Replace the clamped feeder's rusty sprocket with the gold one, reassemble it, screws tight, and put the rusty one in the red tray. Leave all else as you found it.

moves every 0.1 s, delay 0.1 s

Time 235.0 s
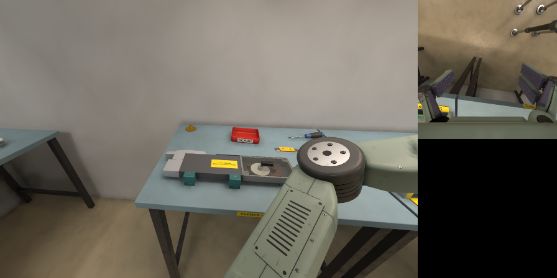C530 R630577260500600500400500491120e559547307 E494530

hold
R500497500
R500490500e500491500
R500482500e500482500
R500479499e500478500
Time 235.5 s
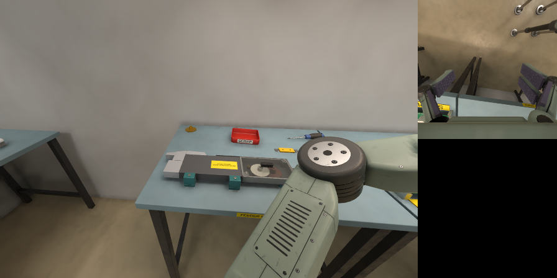C530 R630576260500600500400500491120e559548307 E494530

R500481500e500480500
R500485500e500484501
Re500492501
R500499500
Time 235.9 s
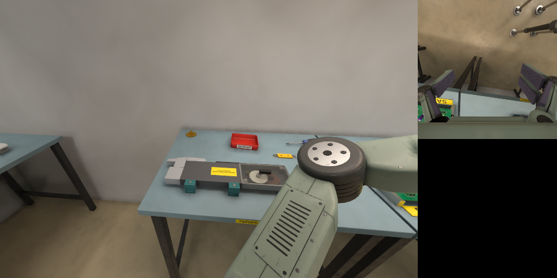C530 R630577260500600500400500491120e560548307 E494530

hold
hold
hold
hold
B501498501
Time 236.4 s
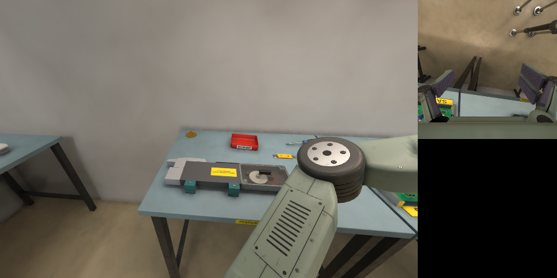C530 R630577260500600500400500491120e559547307 E494530

B502494502
B503489503
B504485503
B505482504
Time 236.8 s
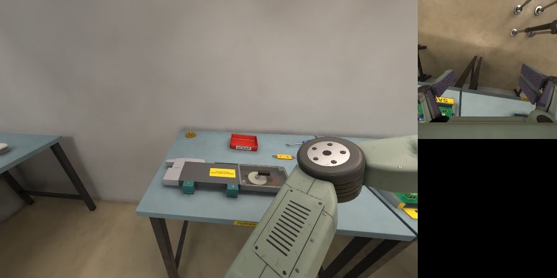C530 R630577260500600500400500491120e559547307 E494530

B506478506
B507474507
B508470508
B509468509
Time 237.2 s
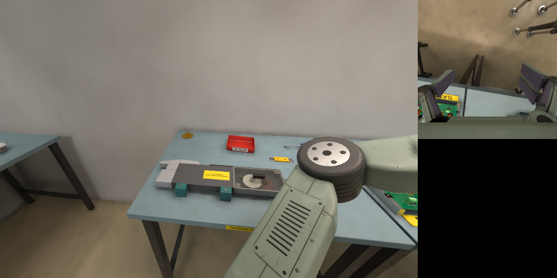C530 R630577260500600500400500491120e558547306 E494530

B510466509
B511463510
B512460510
B512458511
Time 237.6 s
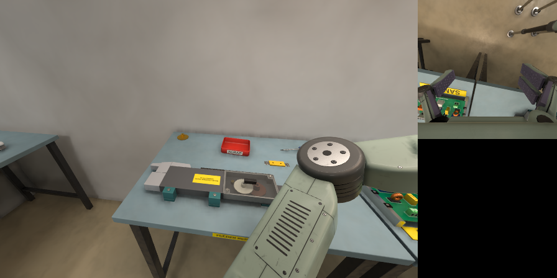C530 R630577260500600500400500491120e558547306 E494530

B512458511
B512457511
B512457511
B513457512
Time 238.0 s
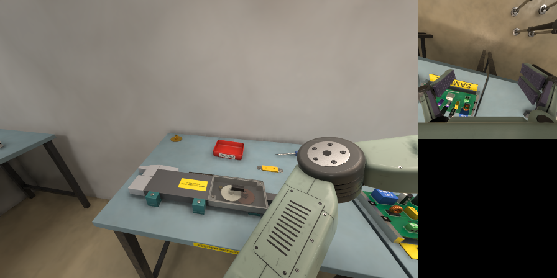C530 R630577260500600500400500491120e558547306 E494530

B512459511
B512459511
B512460511
B511461510
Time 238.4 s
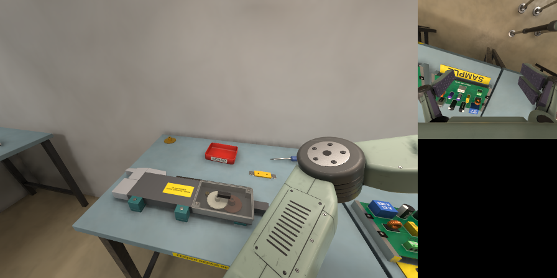C530 R630577260500600500400500491120e558547306 E494530

B510464509
B510466509
B509469508
B508472508
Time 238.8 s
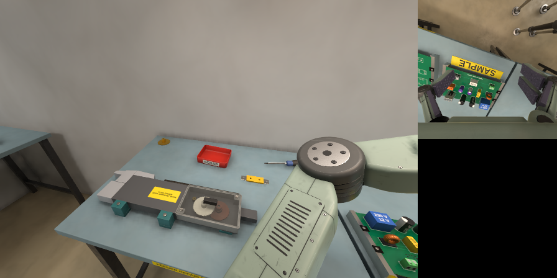C530 R630577260500600500400500491120e558547306 E494530

B507475507
B506479505
B504484504
B503488503
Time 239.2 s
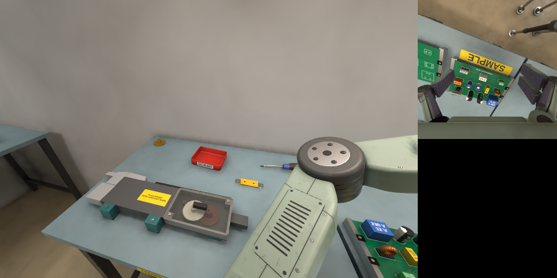C530 R630577260500600500400500491120e559547307 E494530

B502492502
B502496501
hold
hold
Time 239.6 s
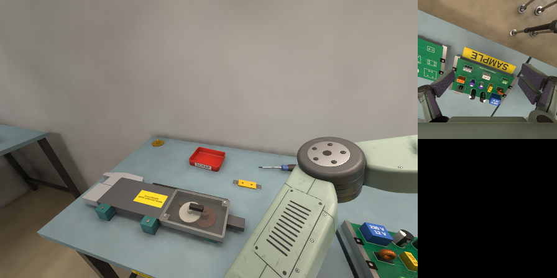C530 R630577260500600500400500491120e559547307 E494530

hold
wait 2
E498503
E485519
E467542
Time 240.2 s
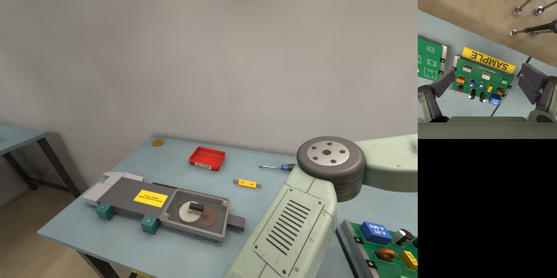C531 R630577261500600500401500490120e559547308 E494531

E455558
E459553
hold
hold
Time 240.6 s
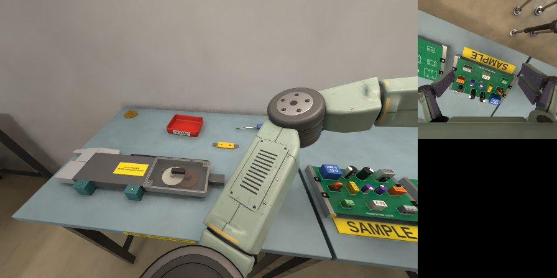C543 R623573284500600500404500474120e545543318 E484543

hold
hold
hold
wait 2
R486500504501490499460
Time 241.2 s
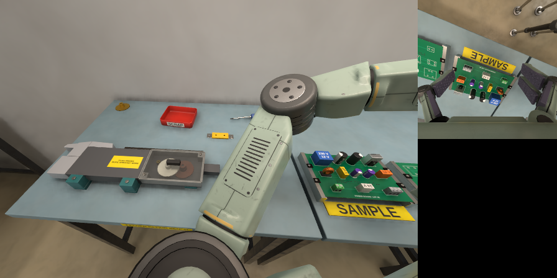C545 R622572287500600500404500471120e543542319 E483545

R471500510503479498460
R457499515504470498460
R448498517505464497460
R443499518505461497460
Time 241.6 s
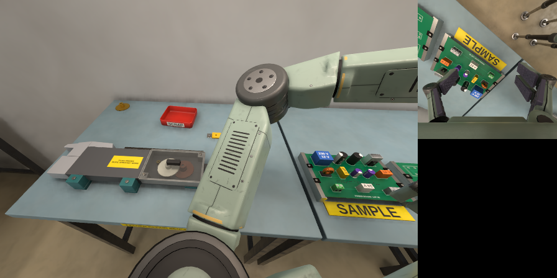C545 R608572292502600505420505440106e531540324 E483545

R442499519505460497460
R444499519505460496463
R443499519505460495500e437488497
R443499519504461494500e436492493
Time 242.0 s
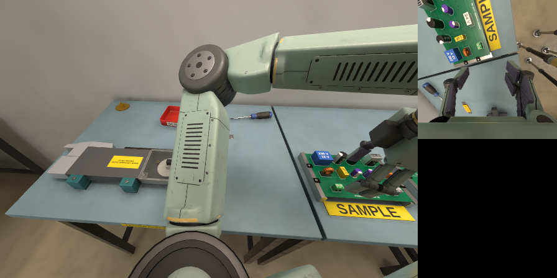C545 R582572300504599515470516406070e504533327 E483545

R444499518504462493500e435494488
R444499518505462492500e435497483
R443499519505461491500e435500478
R443499519504461490500e435504473
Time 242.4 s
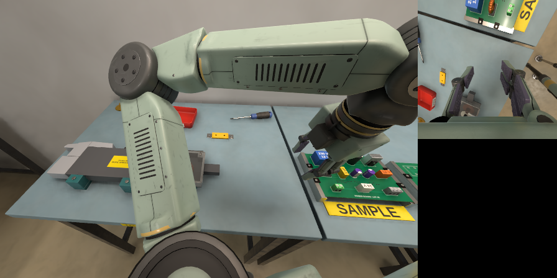C545 R558572308505597525529522407056e475530323 E483545

R444499518504462490500e438509470
R443499519504461488500
R443499519504462487500
R443499519504462487500
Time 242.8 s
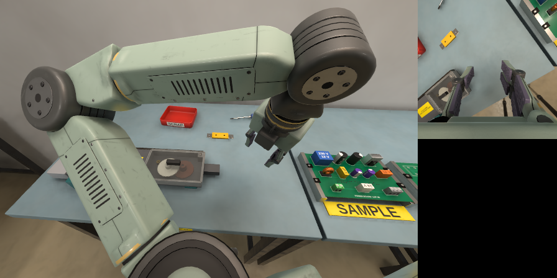C545 R533571317505594533579516441056e446535309 E483545

R447499518504465487500
R457498514504472490500e467520466
R469499510503479493500e479514476
R484499506502488496500
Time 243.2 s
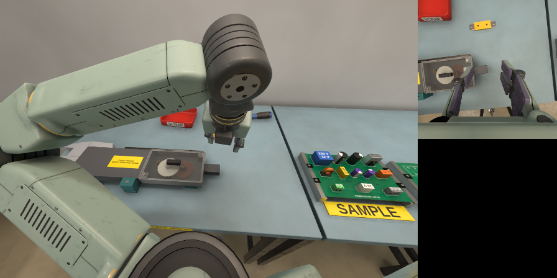C545 R512571324505591541599502485056e425544291 E483545

R495500502
hold
hold
hold
hold
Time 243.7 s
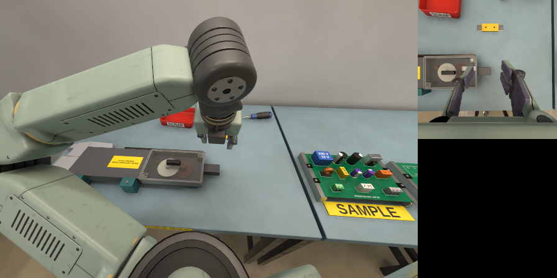C545 R509571325504590542600500492056e422546287 E483545

hold
R509502512498493498491
R518506524496486496500
R527509535494480494500
R532510543493475492500e534485538
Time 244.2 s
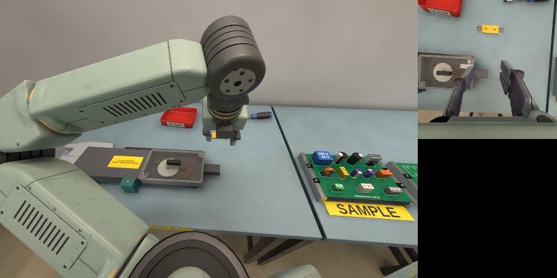C545 R513572330502592540600497502050e426542291 E483545

R535511547493472491500e538497546
R536512546493473491500e538507547
R535511546494473491500e539512544
R535512546494472491500e539508536
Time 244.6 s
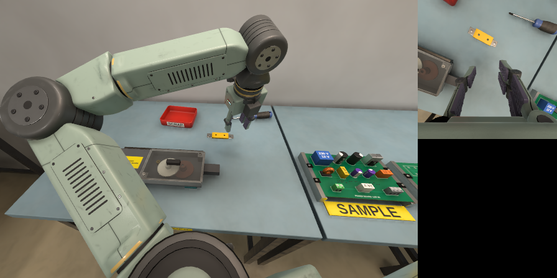C545 R527577349500596528590488541047e442539309 E483545

R535512546494472493500e542503530
R536511546494472494500
R536512546494471496500
R536512547494471497500
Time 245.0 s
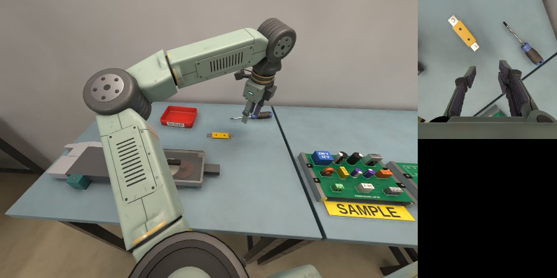C545 R543582369500598518564486576047e461541323 E483545

R536511546494471497500
R535511545495472497500
R531511541496475498500
R527510536496477498500
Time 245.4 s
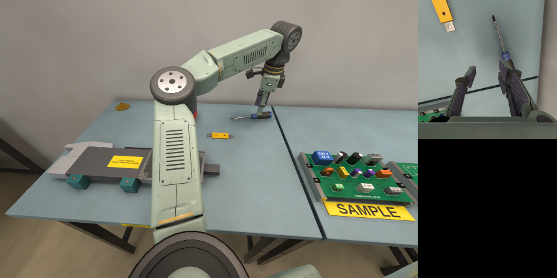C545 R558587389498600506524495597047e488544333 E483545

R523511531497481498500
R517517522498487499500
R510519513500493499500
R504512506
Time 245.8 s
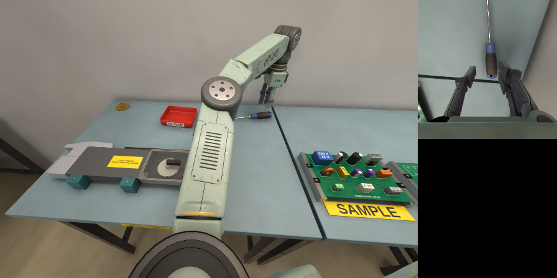C545 R568592402499600499497501600047e512551335 E483545

hold
hold
hold
hold
